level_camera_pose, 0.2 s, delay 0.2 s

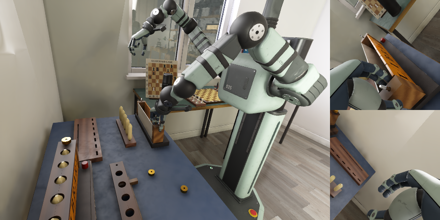R -125 98 881, 1 100 0, -90 1 -43, 33, tips 13 16 105, 20 62 106, 6 62 105, -8 33 56. L 7 360 622, -1 100 1, 40 1 -92, 34, tips 13 -16 105, 20 -62 105, 5 -63 106, -8 -34 56. Base. Camera 463, 4 41 91, 99 -10 0
R469525470501600500410501457033t500500500i500500500m500500500r500500500 L502590405499600501540501408034t500500500i500500500m500500500r500500500 B500500500

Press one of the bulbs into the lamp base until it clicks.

R469524470501600500410500457033 L495573407498600500559502420033m501500500
